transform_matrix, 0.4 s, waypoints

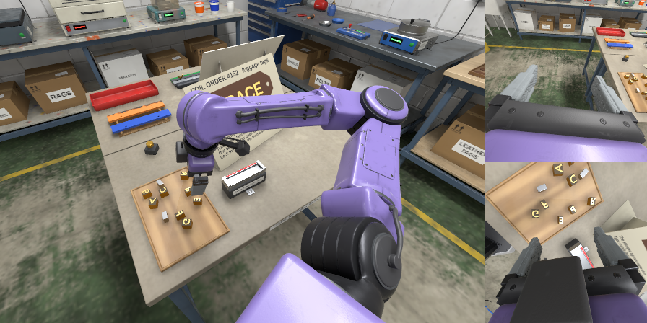R 427 -264 1049, 36 -1 -93, 75 -59 29, 94. L 421 335 1235, 89 -29 -34, -35 -93 -12, 94. Base. Head -50 46. Camera 103 -62 1457, 45 -54 -71, -77 -64 0
right matrix: 0.553 0.753 0.356 0.427 0.808 -0.589 -0.010 -0.264 0.203 0.293 -0.934 1.049; gripper: 0.094
left matrix: 0.284 -0.347 0.894 0.421 -0.224 -0.931 -0.290 0.335 0.932 -0.118 -0.342 1.235; gripper: 0.094
base: 0.000 0.000 0.000
head: -0.872 0.794

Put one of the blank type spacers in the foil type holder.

right matrix: 0.559 0.748 0.357 0.427 0.803 -0.595 -0.012 -0.265 0.204 0.294 -0.934 1.050
left matrix: 0.284 -0.346 0.894 0.421 -0.224 -0.931 -0.289 0.335 0.932 -0.118 -0.342 1.236
base: 0.005 0.000 0.101
